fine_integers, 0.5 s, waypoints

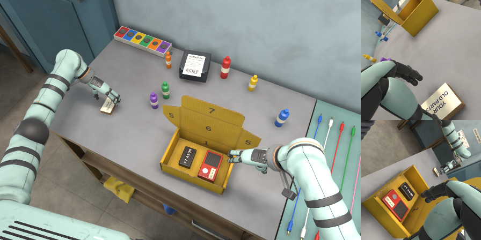R 496 -180 194, 17 1 -99, -7 100 0, 81, tips 13 -11 103, 18 89 104, 4 89 105. L 574 399 56, 0 0 -100, -17 98 0, 72, tips 12 3 105, 17 -81 105, 3 -82 106. Base. Camera 169 -136 903, 46 24 -86, 44 -90 -1
49563,-17951,19444,-1009,29666,79,8060,1305,-1063,10292,1789,8932,10416,373,8913,10483,57369,39896,5649,2729,-31280,54,7227,1224,338,10476,1744,-8137,10539,339,-8161,10551,0,0,0

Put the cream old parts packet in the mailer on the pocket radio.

49539,-17968,19453,-1000,29618,92,8060,1276,-1020,10325,1780,8839,10418,378,8911,10510,57525,40072,1610,2611,-31272,15,4318,1240,-1126,10498,1739,-6403,10547,343,-6381,10553,2,-13,1
